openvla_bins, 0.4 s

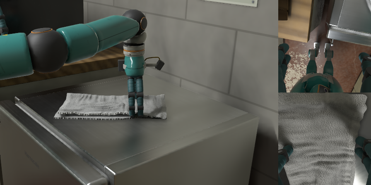R -10 33 1042, 2 95 32, 4 32 -95, 116, tips 0 -68 143, 12 64 146, -12 66 145. L -427 -178 1040, -4 94 34, 74 25 -63, 126, tips 0 75 145, 12 -74 147, -12 -74 147. Camera 1256, 3 -94 -34

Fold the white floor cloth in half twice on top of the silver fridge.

122 102 118 130 148 136 216 128 133 130 128 126 128 128 123 129 128 128 128 128 128 128 255 128 128 128 128 128 128 128 128 128
